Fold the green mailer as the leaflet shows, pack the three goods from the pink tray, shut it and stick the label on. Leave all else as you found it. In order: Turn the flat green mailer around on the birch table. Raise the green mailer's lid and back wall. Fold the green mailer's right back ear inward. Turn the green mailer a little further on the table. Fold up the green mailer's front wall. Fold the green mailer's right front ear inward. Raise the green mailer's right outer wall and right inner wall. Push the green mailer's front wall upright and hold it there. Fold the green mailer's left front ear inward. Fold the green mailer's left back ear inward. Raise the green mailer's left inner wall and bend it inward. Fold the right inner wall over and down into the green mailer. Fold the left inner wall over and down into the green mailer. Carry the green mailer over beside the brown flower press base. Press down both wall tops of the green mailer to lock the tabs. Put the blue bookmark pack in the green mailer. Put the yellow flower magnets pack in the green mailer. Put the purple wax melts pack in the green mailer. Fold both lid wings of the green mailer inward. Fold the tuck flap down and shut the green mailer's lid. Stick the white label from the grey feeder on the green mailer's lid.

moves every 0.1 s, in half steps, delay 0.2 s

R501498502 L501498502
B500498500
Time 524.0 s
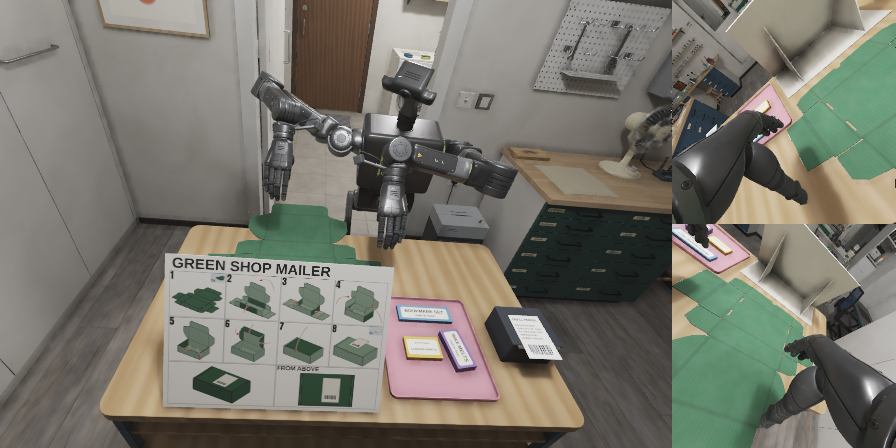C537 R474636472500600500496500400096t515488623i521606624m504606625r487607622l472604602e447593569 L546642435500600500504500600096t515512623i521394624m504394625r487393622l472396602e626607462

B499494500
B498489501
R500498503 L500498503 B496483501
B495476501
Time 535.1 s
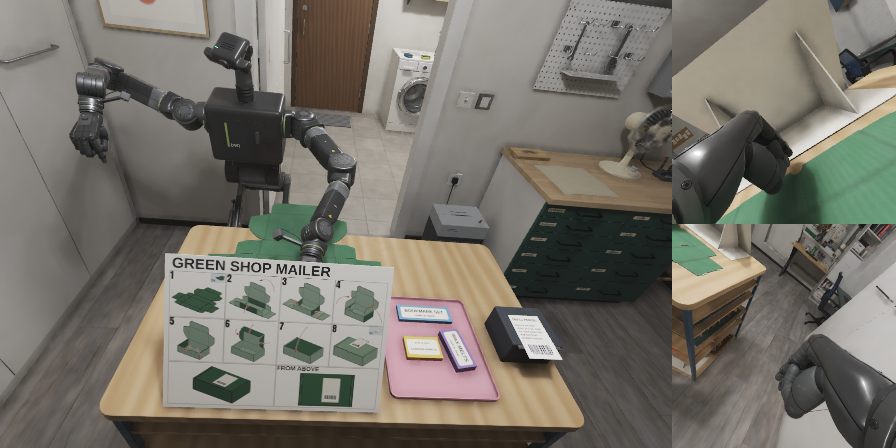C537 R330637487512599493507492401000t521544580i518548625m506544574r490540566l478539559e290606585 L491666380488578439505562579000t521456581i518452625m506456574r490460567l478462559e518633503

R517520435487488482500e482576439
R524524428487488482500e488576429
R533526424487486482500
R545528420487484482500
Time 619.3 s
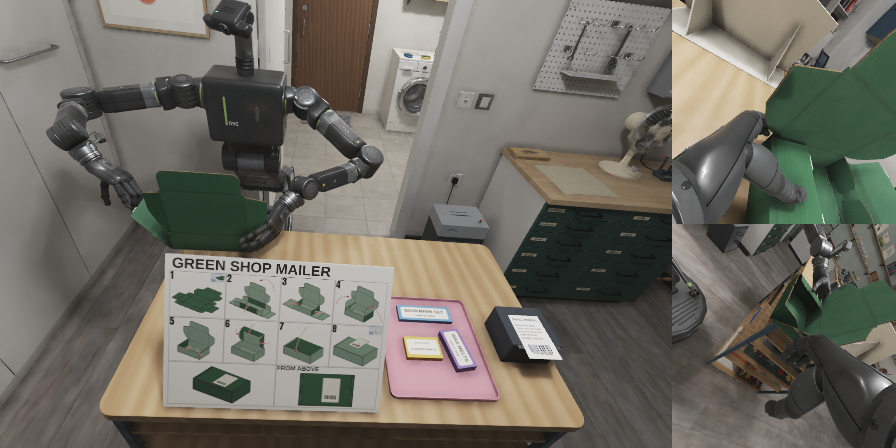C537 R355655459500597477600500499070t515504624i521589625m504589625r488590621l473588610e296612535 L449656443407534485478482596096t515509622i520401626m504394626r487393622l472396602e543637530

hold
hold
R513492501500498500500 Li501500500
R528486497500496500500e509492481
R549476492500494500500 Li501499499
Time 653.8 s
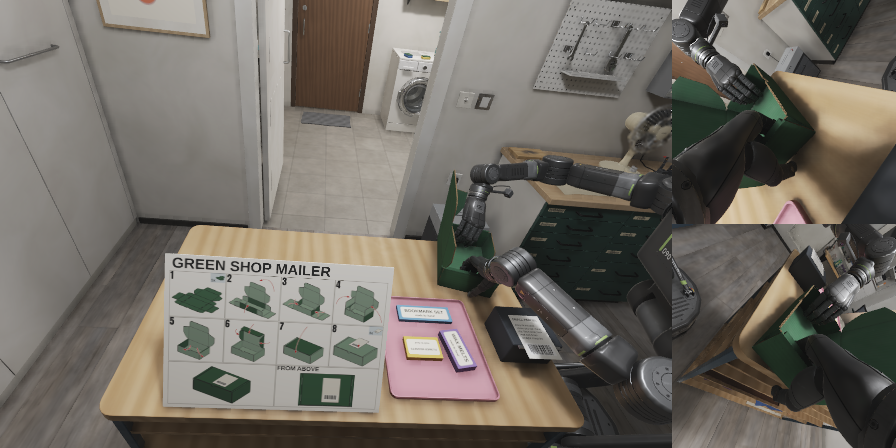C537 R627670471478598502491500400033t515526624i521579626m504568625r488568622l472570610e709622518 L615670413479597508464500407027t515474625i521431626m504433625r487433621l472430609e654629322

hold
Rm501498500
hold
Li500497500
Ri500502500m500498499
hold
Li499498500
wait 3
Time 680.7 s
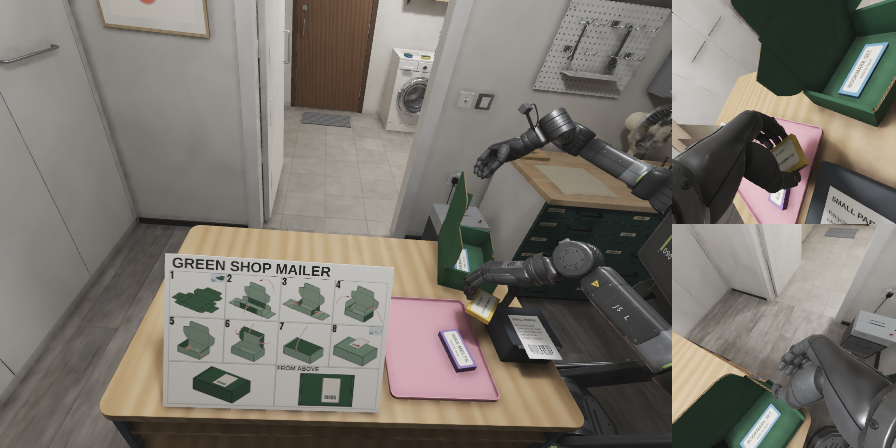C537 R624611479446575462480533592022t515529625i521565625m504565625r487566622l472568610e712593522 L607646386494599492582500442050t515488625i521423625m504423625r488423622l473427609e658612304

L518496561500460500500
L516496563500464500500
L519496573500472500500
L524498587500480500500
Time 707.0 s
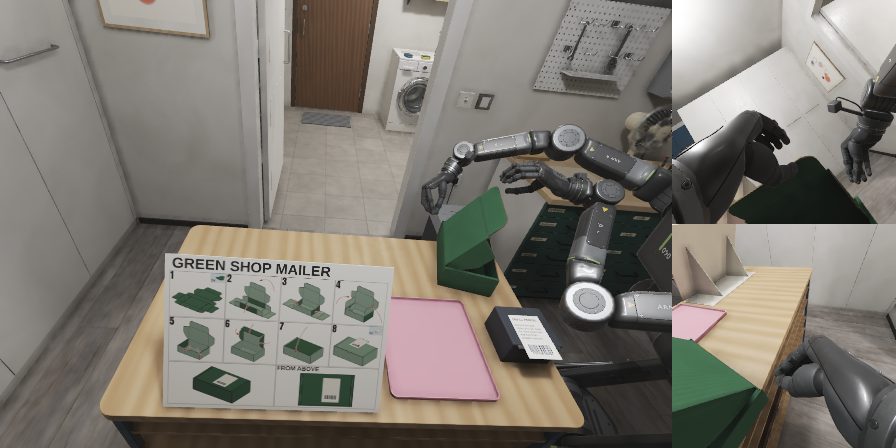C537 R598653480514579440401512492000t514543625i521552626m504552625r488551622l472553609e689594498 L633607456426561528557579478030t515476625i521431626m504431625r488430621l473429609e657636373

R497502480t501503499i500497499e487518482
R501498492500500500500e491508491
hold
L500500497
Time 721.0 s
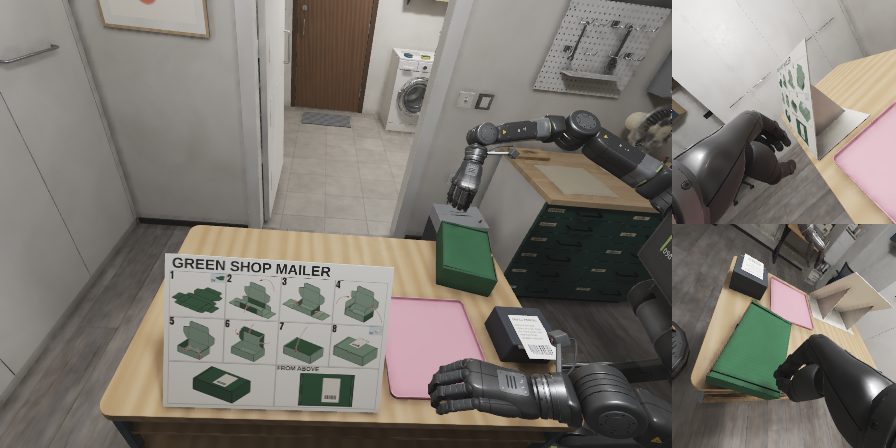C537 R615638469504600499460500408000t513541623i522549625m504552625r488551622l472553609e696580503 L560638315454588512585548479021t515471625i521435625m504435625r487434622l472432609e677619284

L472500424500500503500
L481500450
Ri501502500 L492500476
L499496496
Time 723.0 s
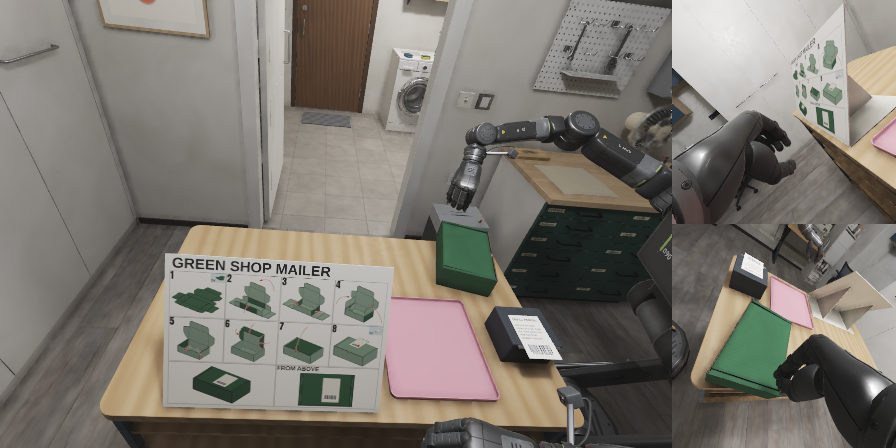C537 R615638470504600499460500408000t513541623i522549625m504552625r488551622l472553609e696580503 L557640300449585516582553477021t515471625i521435625m504435625r487434622l472432609e679622283

L578508532516526518500e566514464
L575510532515526517500e558520475
L574508533515526517500e554536486
L576508533516528518500e552562499
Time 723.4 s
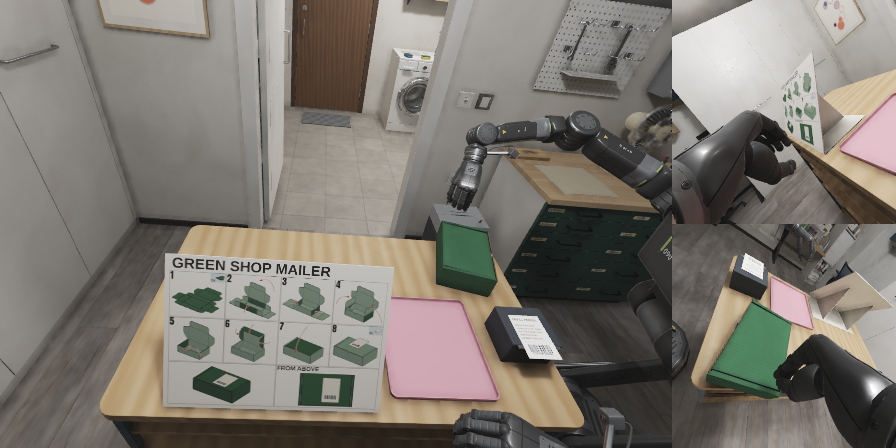C537 R615638470504600499460500408000t513541623i522549625m504552625r488551622l472553609e696581503 L572642307443575534569566469021t515471625i521435625m504435625r487434622l472432609e693625275

L581510533517530520500e549592516
L585510532515530521500e548610535
L585512532515530521500
Ri501502500 L585512532517530520500
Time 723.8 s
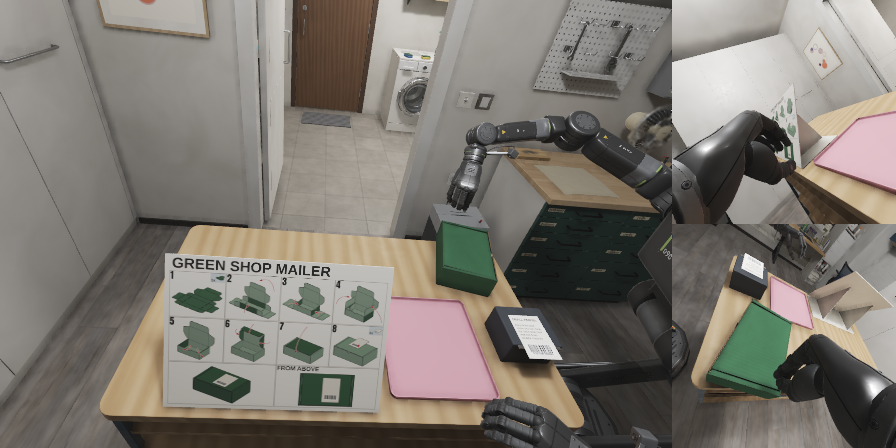C537 R615638470504600498460500408000t513541623i522549625m504552625r488551622l472553609e696581503 L588643315443563553552577464021t515471625i521435625m504435625r487434622l472432609e704641278

L585514535517530520500e533580548
L583514536517530520500
L583516539517532520500
L581516540518532521500e518560556
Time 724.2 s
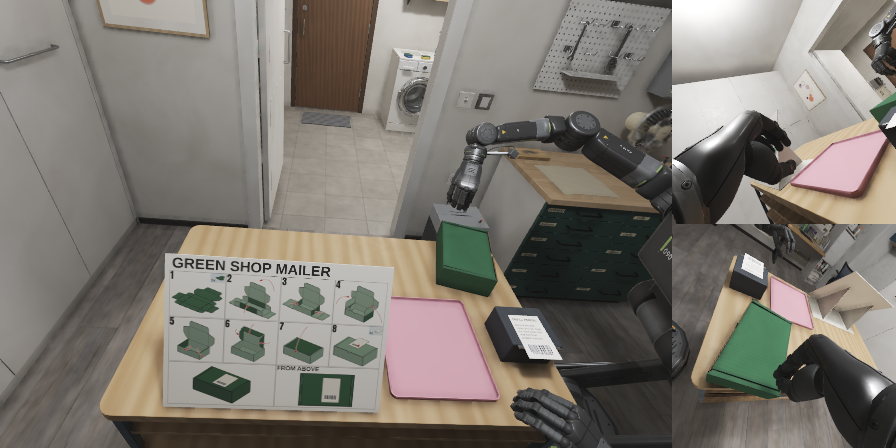C537 R615638470504600499460500408000t513541623i522549625m504552625r488551622l472553609e696581503 L605645322447548570533588465021t515471625i521435625m504435625r487434622l472432609e712658287

L581518543518532521500e515556558
R503498500 L579522547515530521500
L573526553513526518500
L562528554511520512500
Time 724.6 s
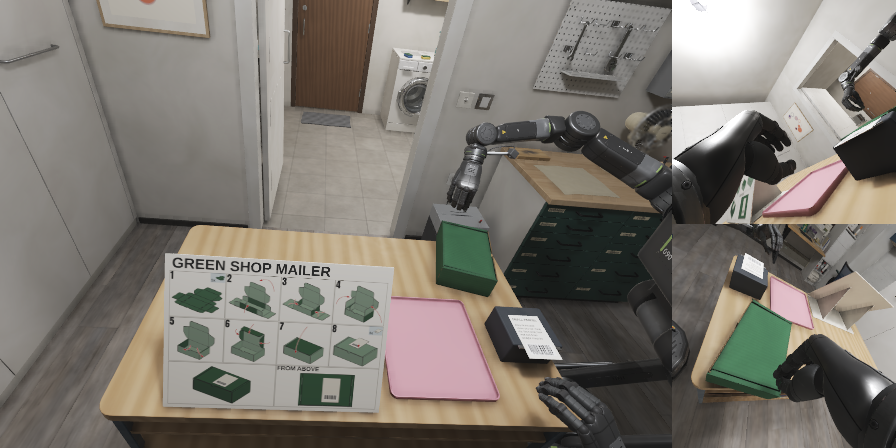C537 R615638470504600499460500408000t513541623i522549625m504552625r488551622l472553609e696581503 L622649331458532585512595471021t515471625i521435625m504435625r487434622l472432609e716668297

Ri500502500 L544522550508512507500
L526514536502506503500
hold
L504500505
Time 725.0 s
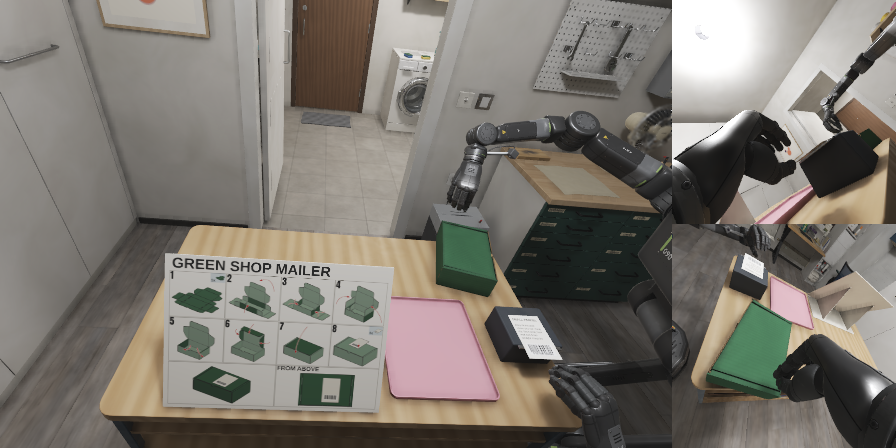C537 R615638469504600499460500408000t513541623i522549625m504552625r488551622l472553609e696581503 L633653341465523591501597476021t515471625i521435625m504435625r487434622l472432609e721673304

Ri500502500
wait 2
L503498508
L502500516
L502500526
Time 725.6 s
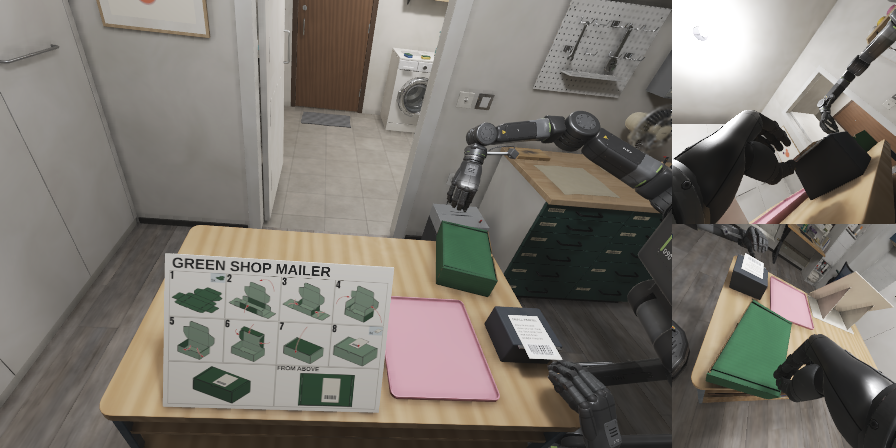C537 R615638469504600499460500408000t513541623i522549625m504552625r488551622l472553609e696581503 L633654342466523591501597476021t515471625i521435625m504435625r487434622l472432609e721674304

L500500534
L502500536e503506508
L502502533
L503500520
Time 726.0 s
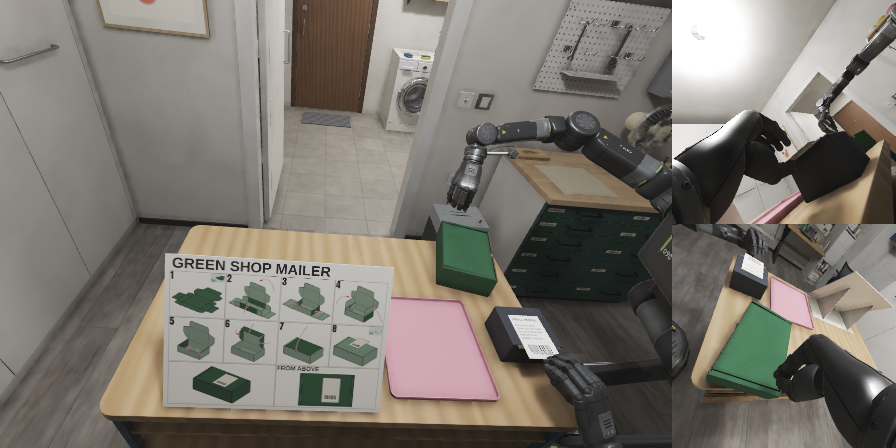C537 R615638470504600499460500408000t513541623i522549625m504552625r488551622l472553609e696581503 L633655348466523591501597476021t515471625i521435625m504435625r487434622l472432609e721675306

L502498513
L502498506
hold
hold
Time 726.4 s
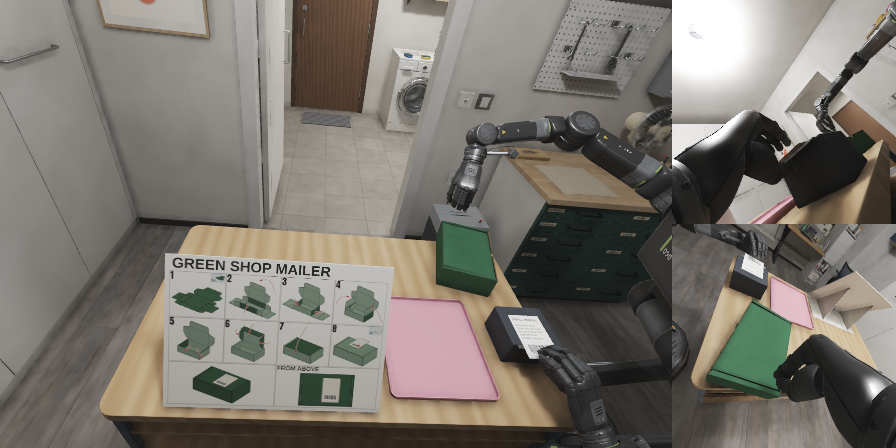C537 R615638470504600499460500408000t513541623i522549625m504552625r488551622l472553609e696581503 L633655352466523591501597476021t515471625i521435625m504435625r487434622l472432609e722676307

Lt500493500i500505500m500505500r500505500l500505500
hold
Ri501502500 Li500506500m500505500r500506500l500505500
Lt500494500i500506500m500505500r500506500l500505500
Lt500495500i500506500m500505500r500506500l500505500
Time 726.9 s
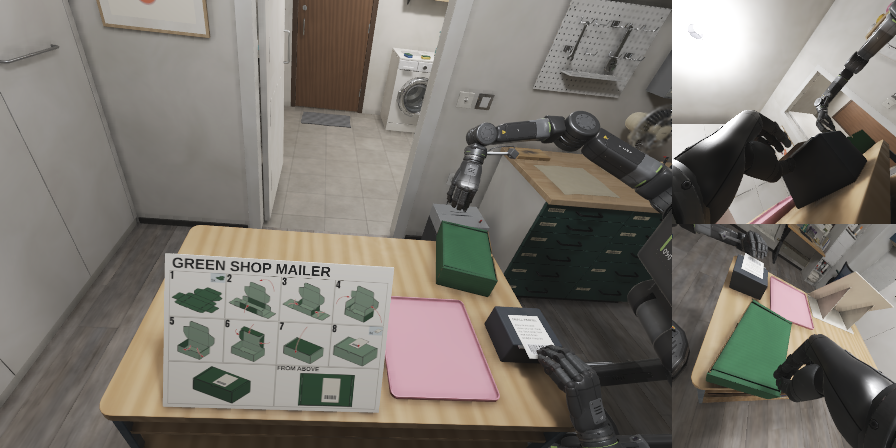C537 R615638470504600499460500408000t513541623i522549625m504552625r488551622l472553609e696581503 L633655352466523591501597476012t515466625i521439626m504439625r487438622l472436609e722676307

Lt500495500i500506500m500505500r500506500l500505500
Lt500495500i500506500m500505500r500506500l500505500
Lm500505500r500505500l500505500
Lt501493497i499505498m500501499r500506500l500507500
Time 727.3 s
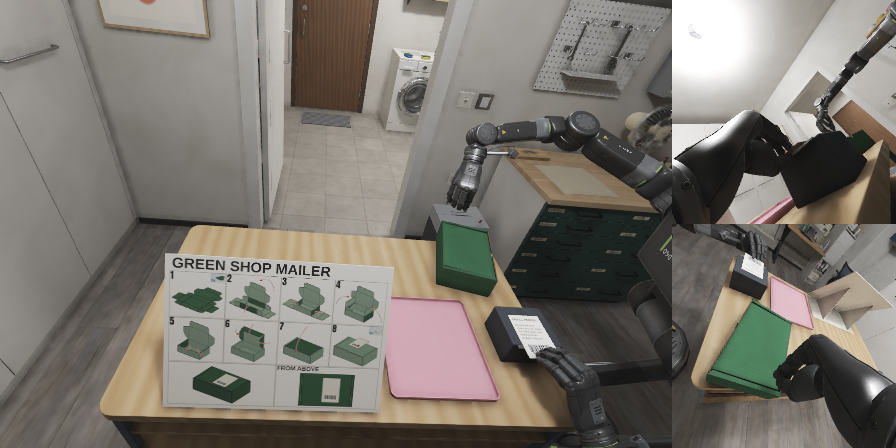C537 R615638470504600499460500408000t513541623i522549625m504552625r488551622l472553609e696581503 L633655352466523591501597476000t515460625i521445626m504445625r487445622l472442609e722676307

Lt502479491i499511494m500503497
Lt504467483i498517491m501506496
Lt505464481i498519491m501507496r501506497
Ri500502500 Lt505466482
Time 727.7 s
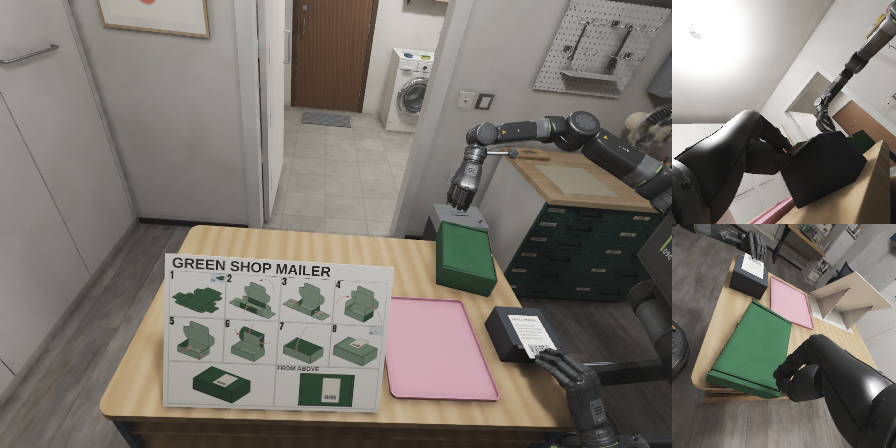C537 R615638470504600499460500408000t513541623i522549625m504552625r488551622l472553609e696581503 L633655352466523591501597476000t515459625i521447626m504447624r487450623l472449609e722676307

Lr502507497
Li496519491
Lt503467482
Ri500502500 Lr501506497
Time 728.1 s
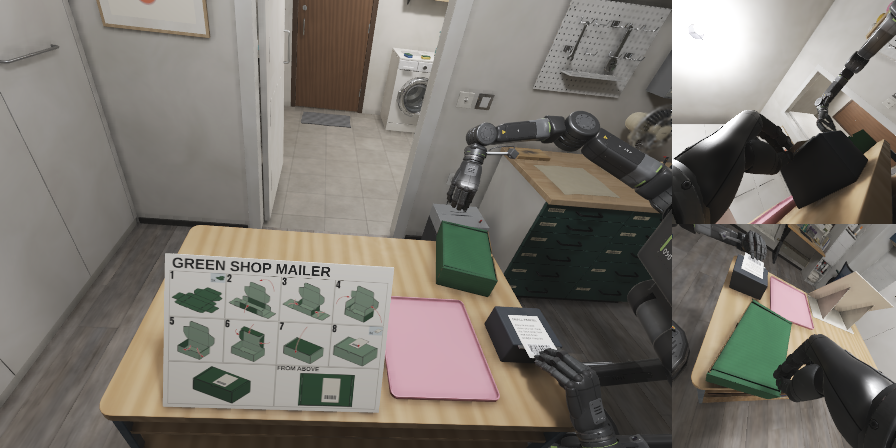C537 R615638470504600499460500408000t513541623i522549625m504552625r488551622l472553609e696581503 L633655352466523591501597476000t516457624i524447626m505448624r487451622l473449609e721676307

L504494502
L502488503
L501474502
L501458502
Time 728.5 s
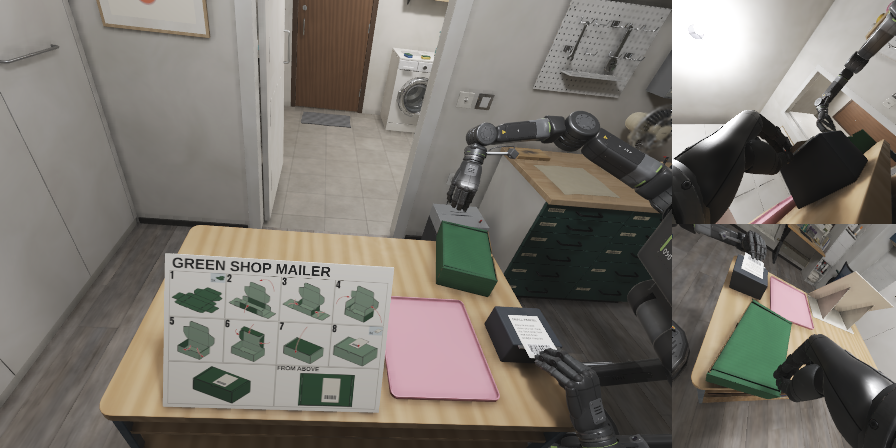C537 R615638470504600499460500408000t513541623i522549625m504552625r488551622l472553609e696581503 L633655352466523591501597476000t515457624i522447626m505448624r488451622l473449609e721676307

L501436502
L504414502t504469483i498520490m500508497r499500500e488482474
L503402510500496500500m500509496r500499500e487480472
L500402527500492500500e486484478
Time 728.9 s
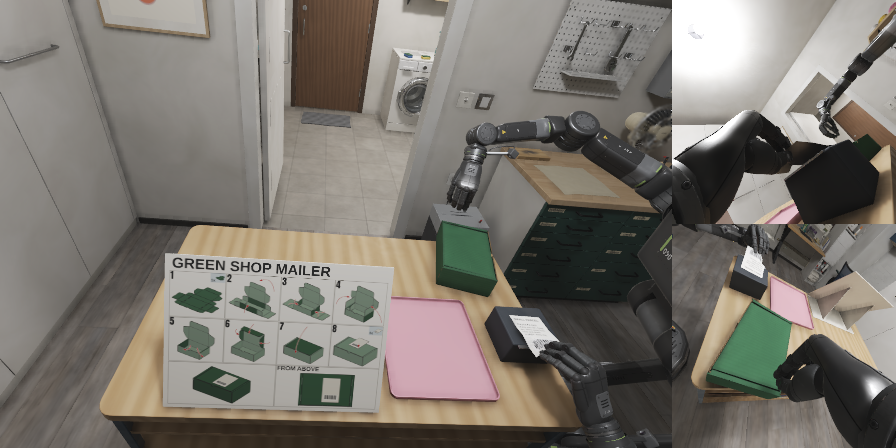C537 R615638470504600499460500408000t513541623i522549625m504552625r488551622l472553609e696581503 L633645352466523591501597476000t515456624i522447626m505446625r489456619l473449609e720674304

L497420550501484502500e490494493
L492440570500474503500
L488458585500466503500
Ri501502500 L486472592501462502500
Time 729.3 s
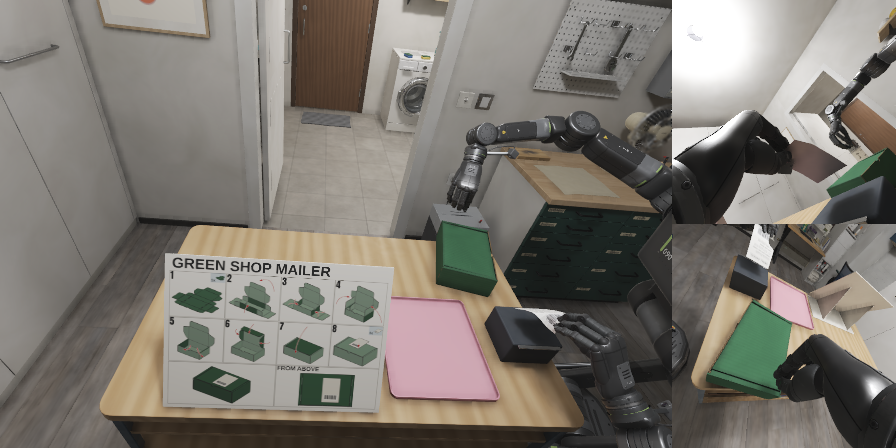C537 R615638469504600499460500408000t513541623i522549625m504552625r488551622l472553609e696581503 L631627359459523588503597476000t514456623i519447626m504445625r489455619l473449609e718672301

L485482585502466503500
L489490570500472503500e482488489
L491496559498476501500
L491498556501480502500
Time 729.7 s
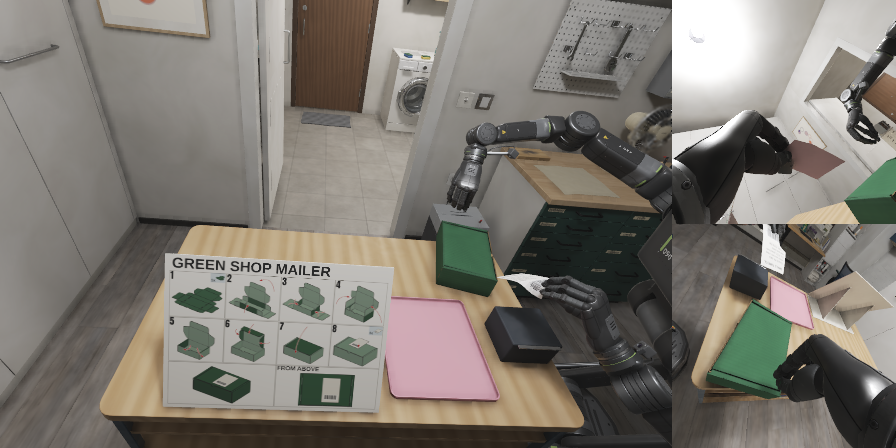C537 R615638470504600499460500408000t513541623i522549625m504552625r488551622l472553609e696581503 L627622377439523576507597477000t514456623i519447626m504445625r489455619l473449609e715671302

L496494555502484503500t506471484m500510495e418394414
L496496542501484502500e410380417
L493502528498484501500e434424464
L492504530500484500500
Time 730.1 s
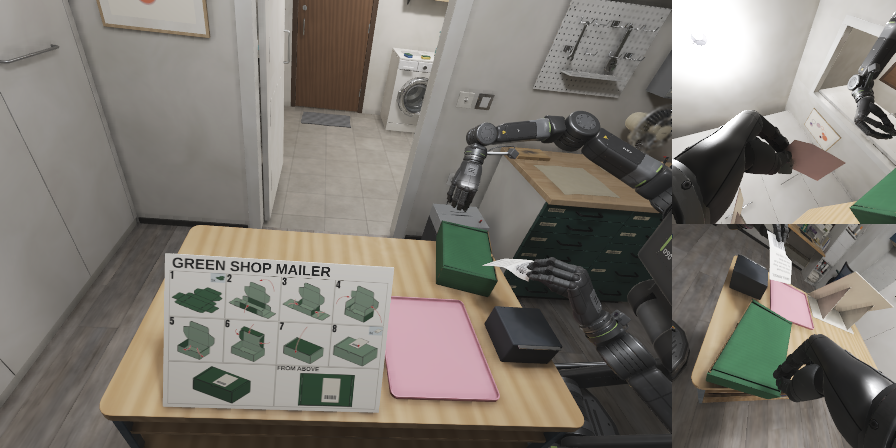C537 R615638470504600499460500408000t513541623i522549625m504552625r488551622l472553609e696581503 L625621388429522567509597478000t514456623i519447626m504446625r489455619l473449609e701653287

L494500536500484500500
L494500549500482500500
Ri500502500 L490502571500474503500
L490506594500466503500
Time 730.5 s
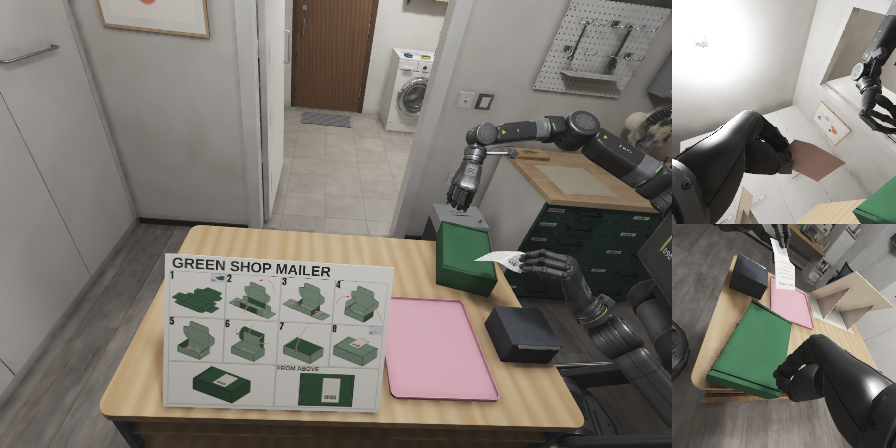C537 R615638470504600499460500408000t513541623i522549625m504552625r488551622l472553609e696580503 L623622394422522559512597480000t514456623i519447626m503446625r489455619l473449609e692653292

L491510603498462501500
L494512604498462501500
L499514600498464501500
Ri500502500 L503520599500464503500
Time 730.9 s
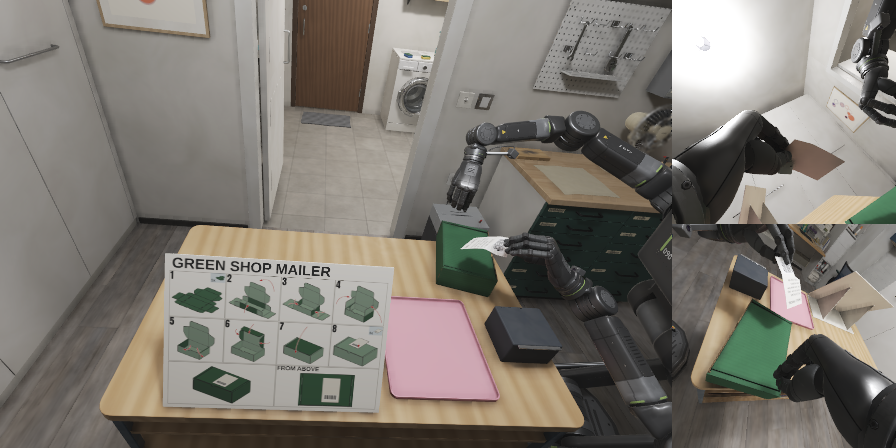C537 R615638470504600499460500408000t513541623i522549625m504552625r488551622l472553609e696580503 L619624412410521538515597483000t514456623i519447626m503446625r489455619l473449609e682667321

L506526597500462503500
L512530595501464502500
L516532593500464500500
L515530581500468500500e508482616
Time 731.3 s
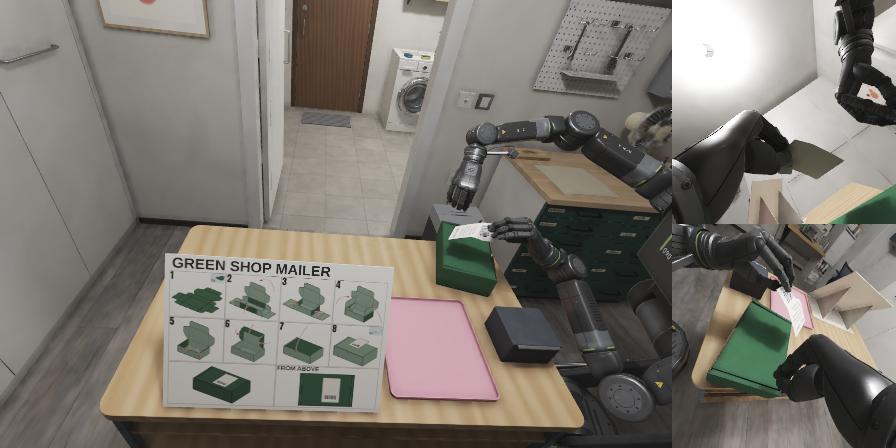C537 R615638470504600498460500408000t513541623i522549625m504552625r488551622l472553609e696580503 L619629432403520513518597487000t514456623i519447626m503446625r489455619l473449609e685673353

L512522558500478503500e488472578
L506512532501486502500e483474545
L503504510t505472485e493488520
Le498496507
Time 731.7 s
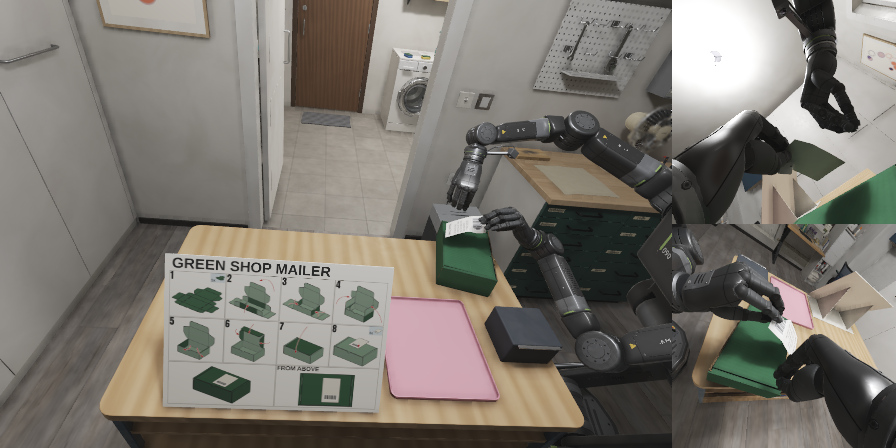C537 R616638470504600498460500408000t513541623i522549625m504552625r488551622l472553609e696580503 L622635447402518493519598490000t514456623i519447626m503446625r489455619l473449609e685669371

hold
Ri501502500 L502498499
R499498496t501503499 L502500499
R496500488 L502506499e492496496
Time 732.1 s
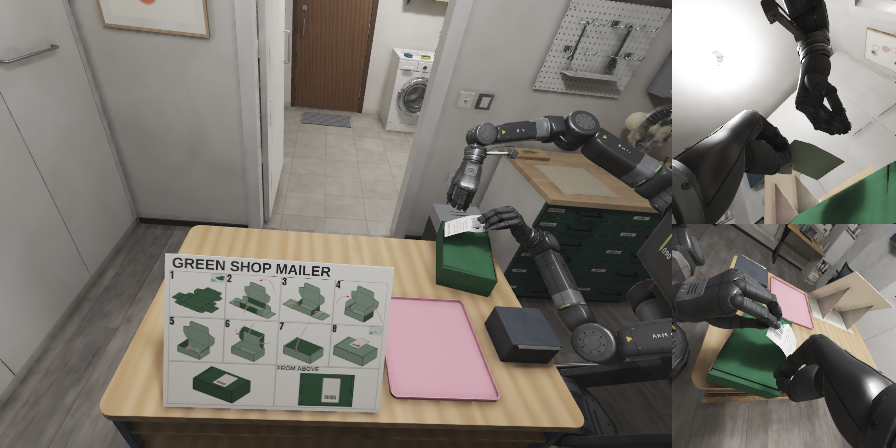C537 R616638470503600498460500408000t513541623i522549625m504552625r488551622l472553609e696580503 L622635447402519492519598491000t514456623i519447626m503446625r489455619l473449609e684669372

R491500474 L502512496e488494494
R485502459 L502518493e489496491
R481504450 L506524495e490496493
R480506445 L509526496499500498500e486494491
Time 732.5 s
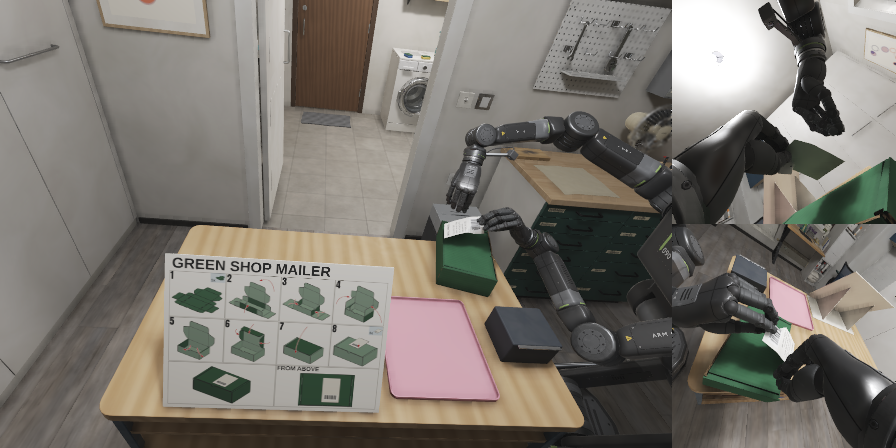C537 R613638466504600498460500408000t513541623i522549625m504552625r488551622l472553609e694581500 L622638447402519492519598491000t514456623i519447626m503446625r489455619l473449609e683668371

R481508447 L514524495498500497500m502511494e484492492
R486516451 L516524495498500494500e484492492
R491528457500502500500 L518522494497500490500e485490493
R498538467 L517518493496500481500e488490497
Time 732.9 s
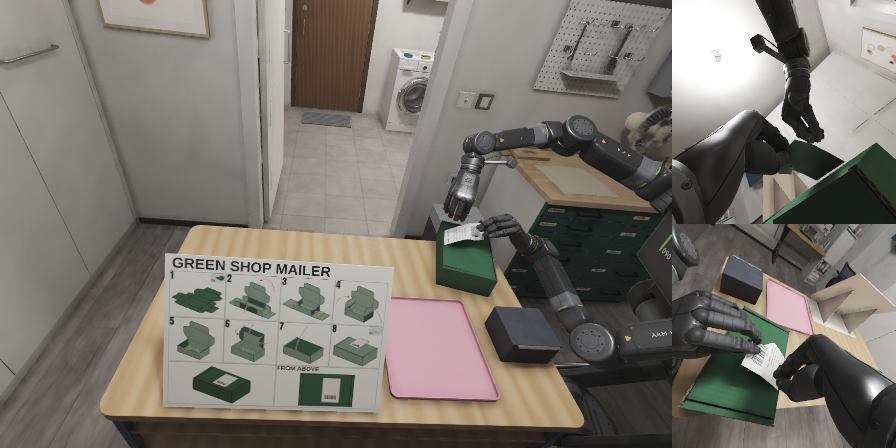C537 R609641455504600498460500408000t513541623i522549625m504552625r488551622l472553609e689582493 L625644447403521492521597490000t514456623i519447626m504446625r489455619l473449609e680667369

R502542476 L515514494495500479500e489490498
R505540486i500502500 L512510496495498484500e490492503
R504536492 L508506497497498490500t502484493i500512495m500506497e492492503
R502530496 Lt500498500i500501500m500501500
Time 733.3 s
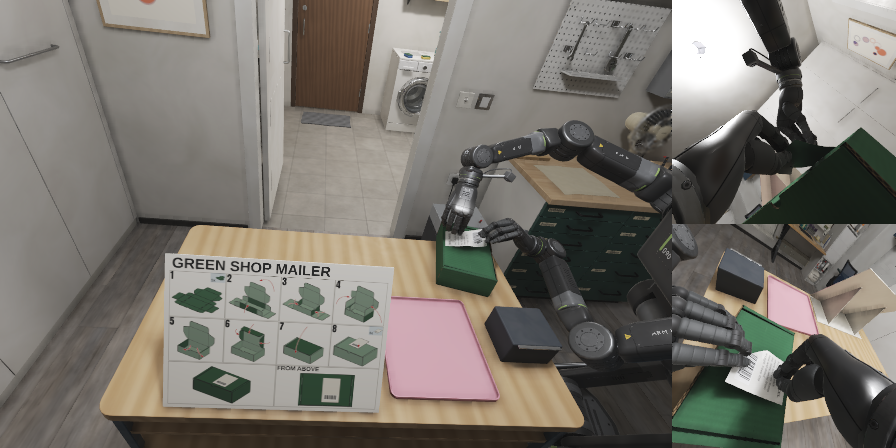C537 R609650450504600498459500409000t513541623i522549625m504552625r488551622l472553609e687586492 L627648446406532490533593487000t514456623i519447626m505446625r489455619l473449609e677665368

R503526498 L502498499t500501500i500499500m500499500r500499500l500499500
R502520499 Lt500501500i500498500m500498500r500498500l500498500
R503522500t502515495i499496498m500498499 Lt500502499i500498499m500498499r500497500l500497500
Rt504527488i498489495m500495498 L500496500i500497500m500497500r500496500l500496500
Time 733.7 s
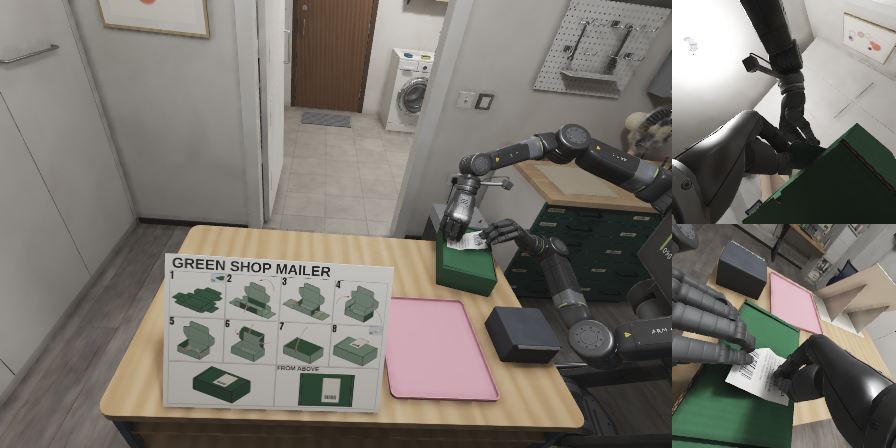C537 R609653449503600498459499409000t513541623i522549625m504550624r488551622l472553609e687588492 L628648446407534490535593487000t514459624i519446626m504445625r489454619l473449609e677664368

Rt506535482i498485492m500493496 L500494500t500509499i500492500m500492500r500489501l500492500
L499492498t501511500i501492500m500492501l500489500
R503520500 L499492498t501511500m500495501r499490501
Rt507529484 L499494498t501508500i501498500r499492501l500494500
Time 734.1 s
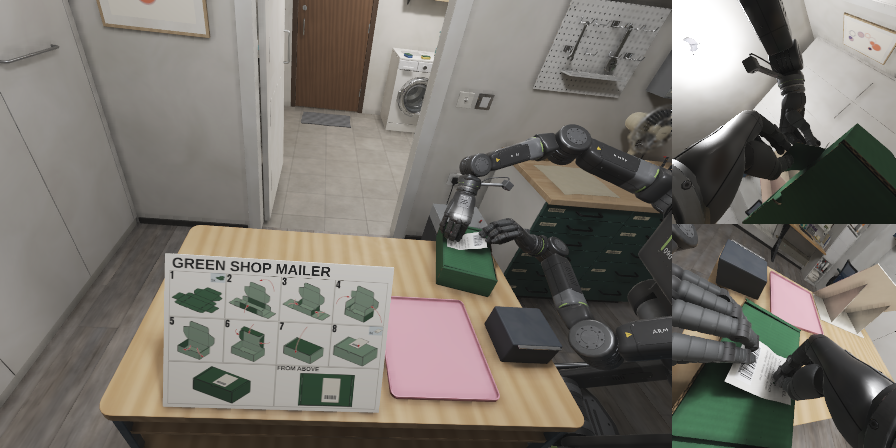C537 R609654449503600498459499409000t511547622i520547624m503551623r488551622l472553609e687588492 L628648446407534490535593487014t514467624i519439625m504438625r489445620l473441609e677664368

R501520502502500499500t508529484 Lt501504500r499494501l500497500
Ri500485492 Li501500500
Rt509530484i500484492 L500498500t501499500
Lt501498500
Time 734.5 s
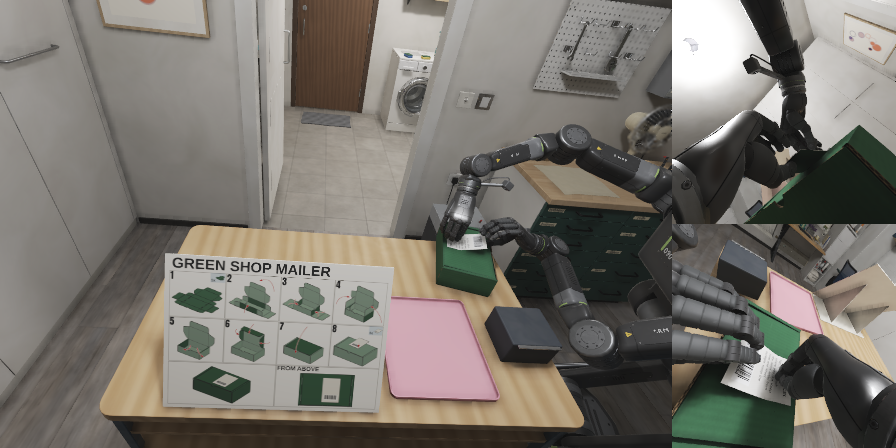C537 R609654449503600498459499409000t511547622i519547624m503551623r488551622l472553609e687588492 L628647446407534490535593487024t515475624i520437625m504436626r488437621l473434609e677664368

Ri498486493 Lt501497500
Lt501496500
L499498498t501496500
L496500498t500496500
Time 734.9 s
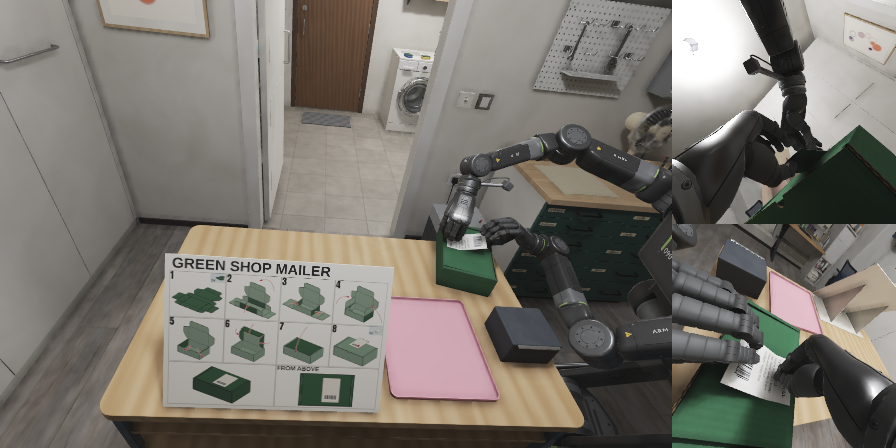C537 R609654449502600498459499409000t512549622i522546624m503551623r488551622l472553609e687588492 L628647446407534490535593487021t515473624i521437625m504436626r487437621l473434609e677664369

hold
Rt507527485 Lt500498500
hold
hold
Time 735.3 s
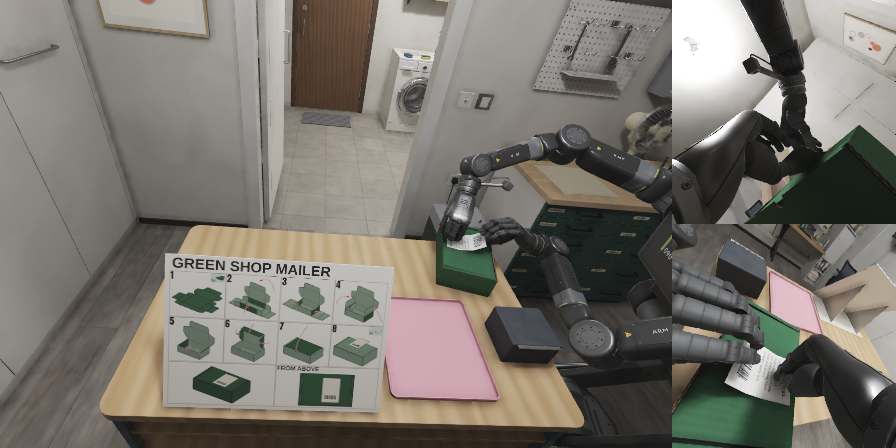C537 R609654449502600498459499409000t513550622i522546624m503551623r488551622l472553609e687588492 L627647446407534490535593487018t516469624i521437625m504436626r487437621l473434609e676664368

L502498496
L505498496
L511498495t499501500
L515496494
